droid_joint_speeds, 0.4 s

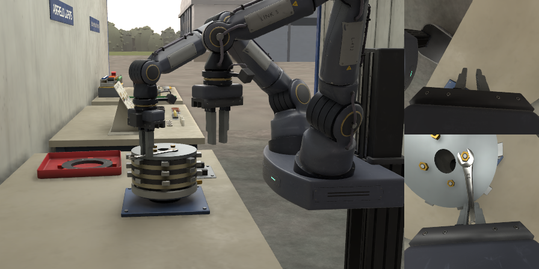R joints -32 58 -6 65 -13 67 -4, 540 47 999, -1 0 -100, -62 78 1, 12. L joints 25 5 19 107 -24 67 -57, 378 319 1087, 0 0 -100, 86 51 0, 21. Torso joints 571. Base. Camera 523 1375 1289, -10 -98 -18, -99 10 0

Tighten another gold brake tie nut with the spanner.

[-0.03, -0.02, 0.10, -0.07, -0.08, 0.11, -0.33, 1.00, 0.00, 0.00, 0.00, 0.00, 0.00, 0.00, 0.00, 0.81, 0.000, -0.001, 0.000, 0.003]
